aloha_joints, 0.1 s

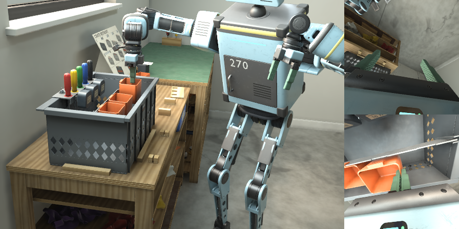R joints -50 119 70 102 98 -85 -81, 485 -360 260, -1 0 -100, -86 -51 1, 2. L joints 99 60 -48 133 -80 107 -146, 368 249 365, 16 -13 -98, 63 78 0, 110. Torso joints 446. Base. Camera 1611 726 703, -74 -57 -36, -62 78 5
[1.735, 1.046, -0.834, 2.322, -1.388, 1.870, -2.556, 1.00, -0.866, 2.075, 1.230, 1.783, 1.710, -1.490, -1.417, 0.02, 0.446, 0.000, 0.000, 0.000]

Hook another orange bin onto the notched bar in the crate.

[1.735, 1.046, -0.834, 2.322, -1.388, 1.870, -2.556, 1.00, -0.868, 2.072, 1.225, 1.767, 1.708, -1.487, -1.427, 0.00, 0.446, 0.000, 0.000, 0.000]
